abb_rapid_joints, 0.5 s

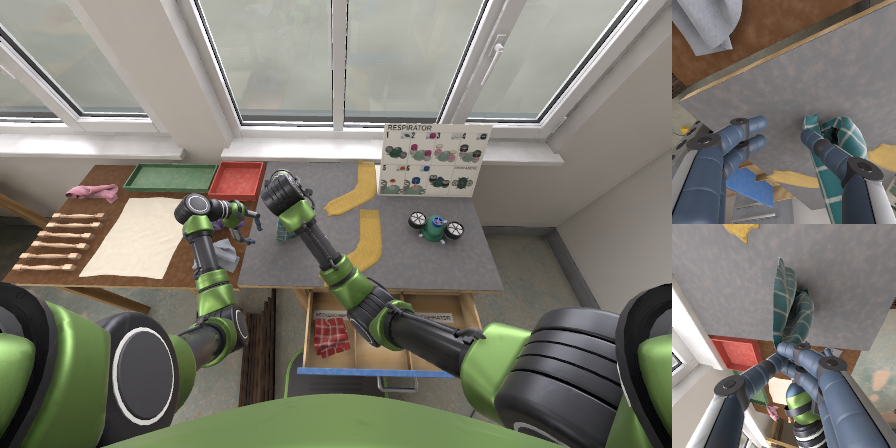R joints -43 25 98 -26 -70 -136, 575 183 995, 27 28 -92, -96 1 -28, 0, tips 0 -4 146, 12 2 147, -12 2 147. L joints 24 12 94 45 -88 140, 542 299 849, -9 -33 -94, 88 -47 9, 36, tips 0 27 145, 12 -26 147, -12 -27 147. Torso joints 609. Base. Head 0 57. Camera 104 2 1601, 54 0 -84, 0 -100 0
T_ROB_R: MoveAbsJ [-43.1,24.8,98.4,-25.9,-70.4,-136.2], vmax, fine, tool0;
T_ROB_R: g_MoveTo 0.0;
T_ROB_R: Set_thumb [0.0,-4.2,145.7];
T_ROB_R: Set_index [11.5,1.9,147.0];
T_ROB_R: Set_middle [-11.5,2.3,147.3];
T_ROB_L: MoveAbsJ [23.9,12.4,94.2,45.5,-88.4,140.4], vmax, fine, tool0;
T_ROB_L: g_MoveTo 36.4;
T_ROB_L: Set_thumb [0.0,27.0,145.5];
T_ROB_L: Set_index [11.5,-26.3,146.6];
T_ROB_L: Set_middle [-11.5,-26.6,147.1];
Set_torso [608.6];
Set_base [0.0,0.0,0.0];
Set_head [0.1,57.2];

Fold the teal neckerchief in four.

T_ROB_R: MoveAbsJ [-45.0,19.7,101.6,-26.1,-71.7,-133.9], vmax, fine, tool0;
T_ROB_R: g_MoveTo 0.1;
T_ROB_R: Set_thumb [0.0,22.5,128.8];
T_ROB_R: Set_index [11.5,-19.6,134.9];
T_ROB_R: Set_middle [-11.5,-20.0,134.5];
T_ROB_L: MoveAbsJ [22.3,15.2,91.2,44.6,-89.4,137.5], vmax, fine, tool0;
T_ROB_L: g_MoveTo 36.2;
T_ROB_L: Set_thumb [0.0,26.9,145.5];
T_ROB_L: Set_index [11.5,-26.1,147.0];
T_ROB_L: Set_middle [-11.5,-27.0,147.0];
